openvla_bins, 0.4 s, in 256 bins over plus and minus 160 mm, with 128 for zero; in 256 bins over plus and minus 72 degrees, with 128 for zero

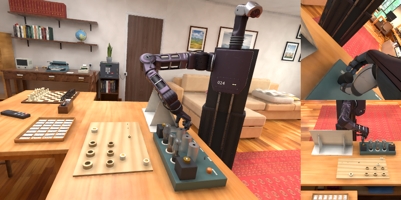R 169 154 873, -8 96 27, 96 1 28, 28, tips 12 19 105, 20 59 105, 5 59 105, -8 33 51, -18 33 45. Base. Camera 1259, 8 -96 -28

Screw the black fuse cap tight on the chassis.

128 129 128 134 65 110 90 128 128 128 128 128 128 128 128 128 127 128 130 128 128 128 128 128 128
